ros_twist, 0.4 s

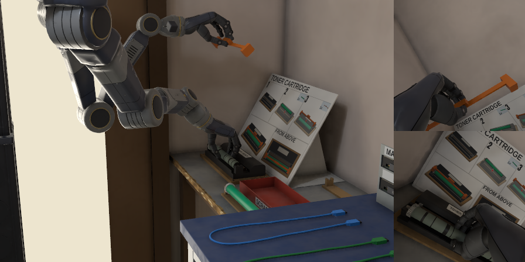R 553 216 51, 14 13 -98, 99 -1 14, 20, tips 15 30 124, 21 65 126, 4 65 125, -13 65 122, -28 61 110. L 561 218 406, 76 -9 -64, -65 0 -76, 7, tips 15 -36 124, 21 -57 126, 4 -58 125, -13 -59 121, -28 -54 109. Base. Camera -38 -1297 557, 30 92 -26, 95 -32 -1

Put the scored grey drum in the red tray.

right_twist: {linear: {x: 0.001, y: -0.003, z: 0.087}, angular: {x: 0.01, y: -0.07, z: 0.01}}
right_gripper: {position: 0.005}
right_thumb: {thumb_x: 0.000, thumb_y: 0.000, thumb_z: 0.000}
right_index: {index_x: 0.000, index_y: 0.000, index_z: 0.000}
right_middle: {middle_x: 0.000, middle_y: 0.000, middle_z: 0.000}
right_ring: {ring_x: 0.000, ring_y: 0.000, ring_z: 0.000}
right_little: {little_x: 0.000, little_y: 0.000, little_z: 0.000}
left_twist: {linear: {x: 0.000, y: 0.000, z: 0.000}, angular: {x: 0.00, y: 0.00, z: 0.00}}
left_gripper: {position: 0.000}
left_thumb: {thumb_x: 0.000, thumb_y: 0.000, thumb_z: 0.000}
left_index: {index_x: 0.000, index_y: 0.000, index_z: 0.000}
left_middle: {middle_x: 0.000, middle_y: 0.000, middle_z: 0.000}
left_ring: {ring_x: 0.000, ring_y: 0.000, ring_z: 0.000}
left_little: {little_x: 0.000, little_y: 0.000, little_z: 0.000}
cmd_vel: {linear: {x: 0.000, y: 0.000}, angular: {z: 0.000}}
